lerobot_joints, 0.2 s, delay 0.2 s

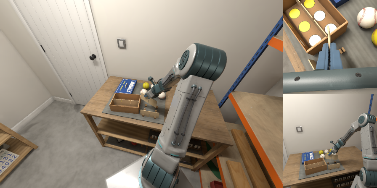R joints 62 26 29 121 -121 -25 -112, 522 -205 186, 59 24 -77, 36 -93 0, 2. Torso joints 519. Base. Head -28 42. Camera -3 111 757, 66 -34 -67, -47 -89 0
{"j1.pos": 62.1, "j2.pos": 26.2, "j3.pos": 28.7, "j4.pos": 121.4, "j5.pos": -121.2, "j6.pos": -25.2, "j7.pos": -111.6, "grip.pos": 2, "t1.pos": 519.2, "forward.pos": 0.0, "left.pos": 0.0, "turn_left.pos": 0.0, "pan.pos": -27.7, "tilt.pos": 42.2}

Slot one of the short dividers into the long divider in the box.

{"j1.pos": 58.7, "j2.pos": 22.3, "j3.pos": 33.1, "j4.pos": 124.3, "j5.pos": -106.2, "j6.pos": -10.3, "j7.pos": -105.8, "grip.pos": 0, "t1.pos": 519.2, "forward.pos": 0.1, "left.pos": 0.0, "turn_left.pos": 0.0, "pan.pos": -27.7, "tilt.pos": 42.2}
